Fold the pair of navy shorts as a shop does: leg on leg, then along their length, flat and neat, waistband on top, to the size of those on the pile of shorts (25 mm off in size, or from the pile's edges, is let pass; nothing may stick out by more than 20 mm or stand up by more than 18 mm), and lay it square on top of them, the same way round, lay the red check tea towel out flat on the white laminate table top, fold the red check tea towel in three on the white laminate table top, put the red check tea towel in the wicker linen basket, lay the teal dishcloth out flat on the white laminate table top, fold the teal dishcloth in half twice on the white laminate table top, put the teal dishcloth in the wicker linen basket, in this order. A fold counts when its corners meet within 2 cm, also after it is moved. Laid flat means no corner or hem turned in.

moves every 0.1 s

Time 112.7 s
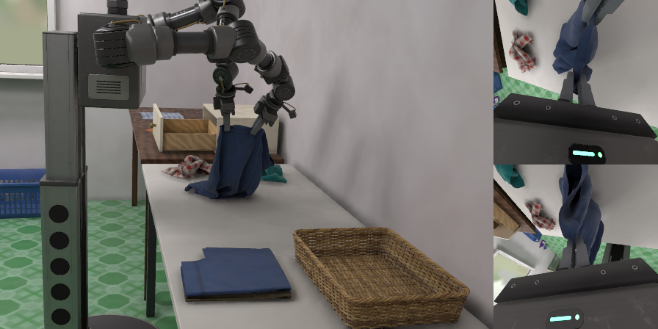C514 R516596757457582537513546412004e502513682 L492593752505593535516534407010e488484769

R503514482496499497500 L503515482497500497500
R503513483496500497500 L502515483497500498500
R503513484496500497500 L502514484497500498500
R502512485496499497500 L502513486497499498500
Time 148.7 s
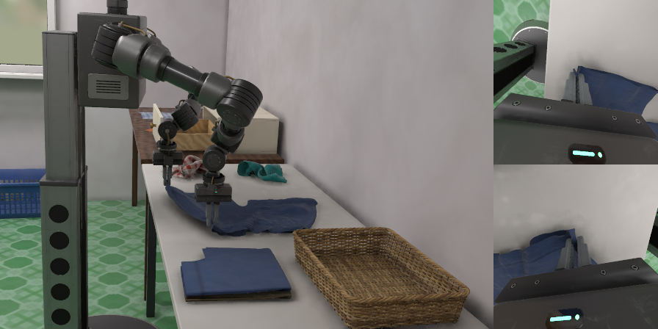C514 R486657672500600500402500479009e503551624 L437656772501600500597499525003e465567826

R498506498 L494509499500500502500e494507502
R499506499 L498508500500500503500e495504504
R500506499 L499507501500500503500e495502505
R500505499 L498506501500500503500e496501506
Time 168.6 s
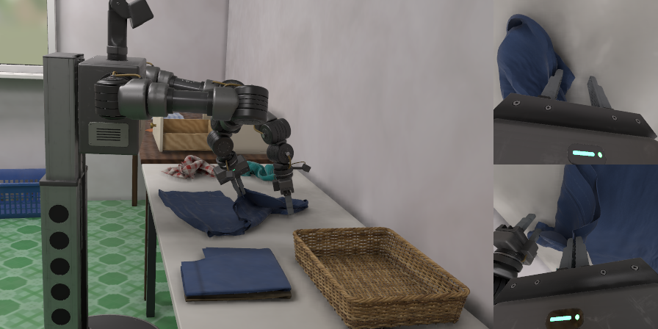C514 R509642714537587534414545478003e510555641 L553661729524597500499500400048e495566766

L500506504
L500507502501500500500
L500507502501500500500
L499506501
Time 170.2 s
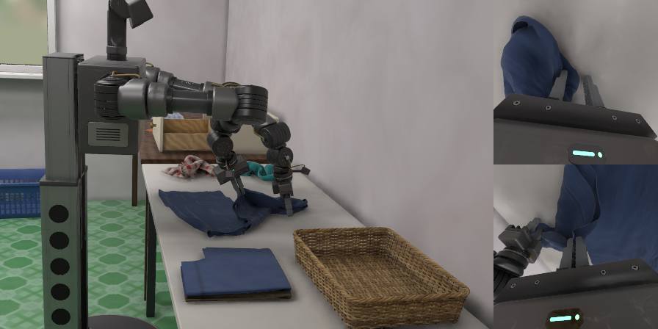C514 R509642714537587534414545478003e510555641 L554664732525597503499504400031e495568765

L499504505500500501494
L500504505500500500494
L500503504499500500494
L499503504499500500494
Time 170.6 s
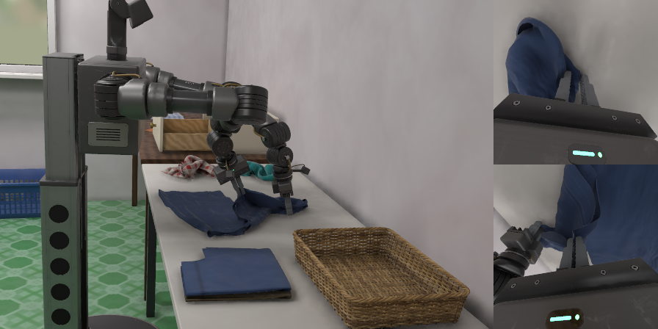C514 R509642714537587534414545478003e510555641 L554664734524597504499504400019e495568766

L500504505500500501494
L500504505500500501494
L499504504500500500496
L499504503500500500497
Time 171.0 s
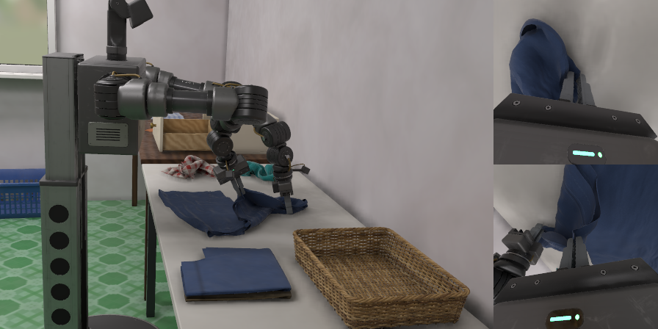C514 R509642714537587534414545478003e510555641 L554664735524597504499504400009e495568768

hold
L500504502500500501497
hold
hold
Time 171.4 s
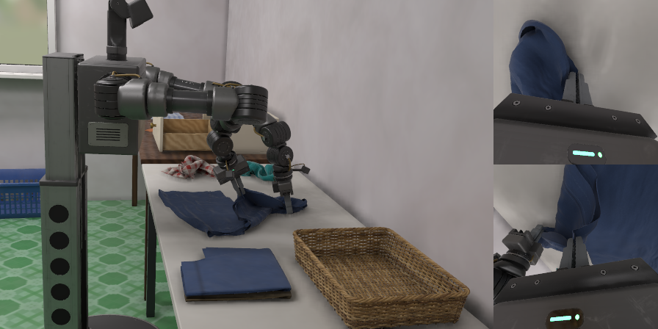C514 R509642714537587534414545478003e510555641 L554664736524597504499504400003e495568768

hold
L499504501500500500497
hold
hold
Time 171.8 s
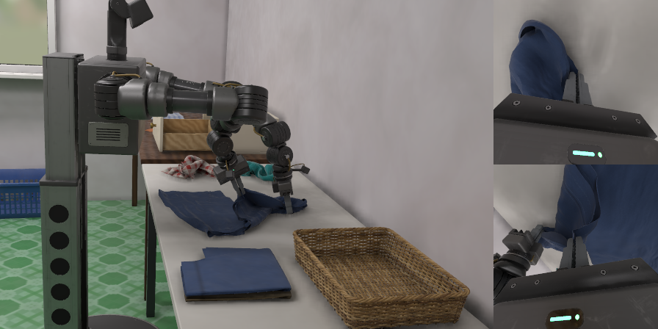C514 R509642714537587534414545478003e510555641 L554664736524597503499504400003e495568768

R501500500 L503501500499498500504
R502499500 L507497499498496499500
R502499499499500500500 L509494499498494498500
R502499498499500501500 L509492498498494498500
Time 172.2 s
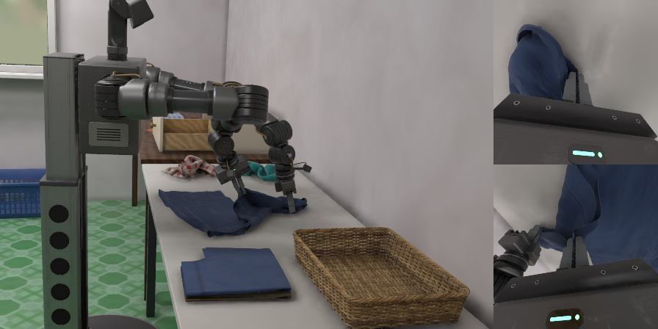C514 R509642714537587533413545478003e510555641 L556663735525597503504502400003e495568767

R502499498 L509491499498494498500
R503498499 L510491499498494498500
R503498499499500500500 L510491500498494498500
R503498498499500501500 L510491501498494497500
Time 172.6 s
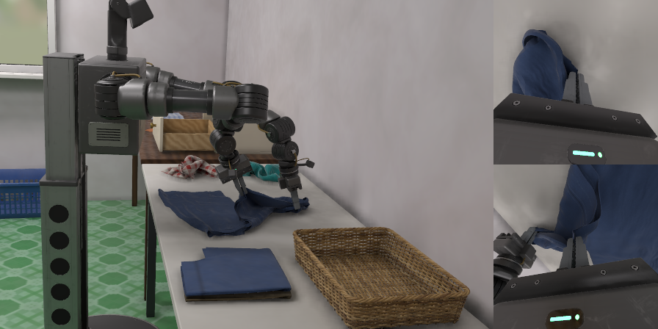C514 R511641713536588532413544477003e510554640 L560659735528596502513499401003e495567766

R503498498 L509490501497494497500
R504498498 L509490501497493498500
R504499497499500501500 L510491503497491497500
R505499496498501502500 L510491503496489497500
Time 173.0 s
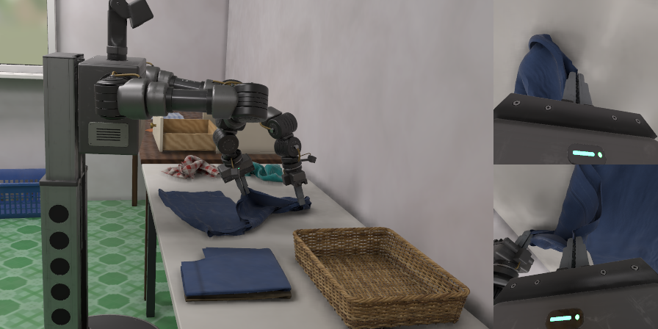C514 R512640712534588532412542477003e510553638 L564655736531595501524494403003e495566766

R505498497498501502500 L510491505496488496500
R506497497498501503500 L510491507496488496500
R507497496498500503500 L510491508496488496500
R507497496498500502500 L510490509495487497500
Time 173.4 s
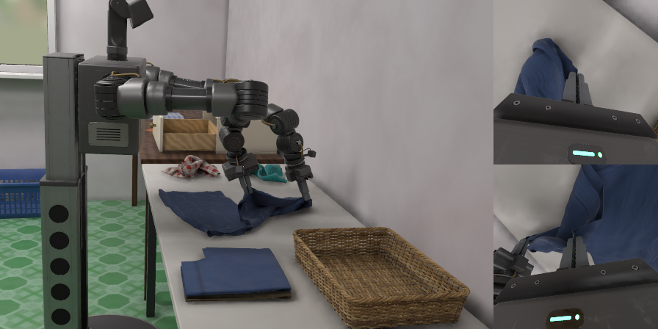C514 R515639710531591528410538476003e510551637 L569651739536593502542485411003e495565768

R507497496498501502500 L509491510495487497500
R508497496498501502500 L509491512495486496500
R508497495498501503500 L509491513495486496500
R509497495498501503500 L508490514496487496500e500495511
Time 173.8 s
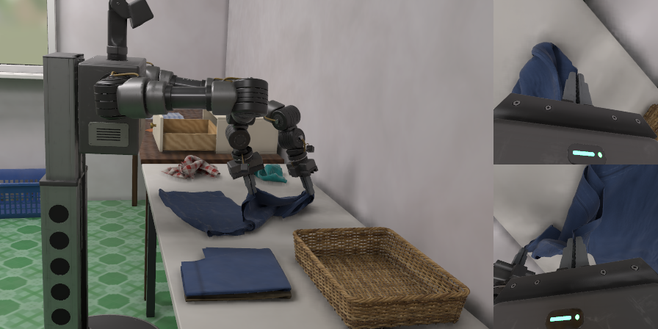C514 R518638709528593525409533477003e510549636 L573647744540591502558476422003e495564772

R509497494498500502500e499493497 L507490514496486496500e499492511
R509497494498500502500e499493498 L505490513495486496500e501495511
R508497494498501503500 L504490514495486496500
R508498494498501503500 L502489515495486496500
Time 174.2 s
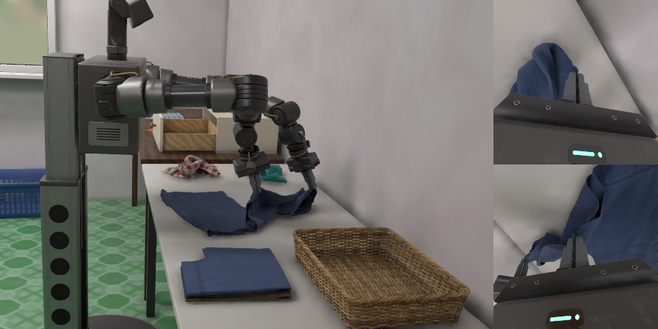C514 R522637706524594522407529476003e509547635 L575643750545589505571468438003e495562778

R508498494498501503500 L500489514495486497500
R508498493498501503500 L498489513494485498500
R508499493498501503500 L496489513493485499500
R509499493498501503500 L495489514492485500500
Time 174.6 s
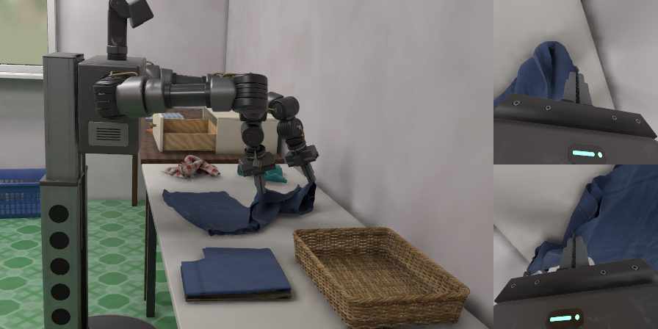C514 R525637703521596520406525477003e509546634 L574638755546589507581461455003e495561785

R510499492498501503500 L494488516492485500500
R509499492498501503500 L493489517493485500500
R509499491498501503500 L492488517492485500500
R509498492498501503500 L492489516493485500500
